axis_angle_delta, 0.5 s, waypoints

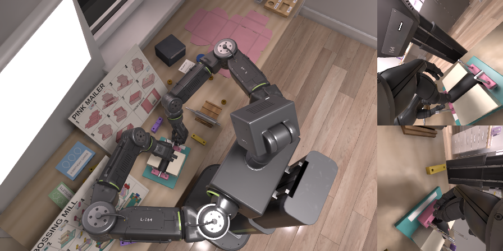R 359 -22 60, 14 60 -79, -94 -16 -29, 3, tips 13 32 105, 20 46 106, 5 48 105, -9 35 47, -18 35 43. L 344 68 130, 4 -22 -97, 98 18 0, 44, tips 13 -11 105, 20 -68 106, 5 -67 105, -8 -34 55, -18 -33 50. Base. Camera 121 287 1178, 19 -33 -92, -84 -54 2

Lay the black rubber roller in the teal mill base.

right position: 0.1 -0.1 -1.6; rotation: -0.70 -0.46 -0.54 0.2; gripper: 0.0; thumb: 0.1 1.3 -0.4; index: -0.2 -0.7 -0.3; middle: 0.0 -0.6 -0.3; ring: 0.0 0.0 0.0; little: 0.0 0.0 0.0
left position: 0.0 0.1 0.3; rotation: 0.19 0.90 -0.39 0.2; thumb: 0.0 0.0 0.0; index: 0.0 0.0 0.0; middle: 0.0 0.0 0.0; ring: 0.0 0.0 0.0; little: 0.0 0.0 0.0
base: 0.0 0.0 0.0
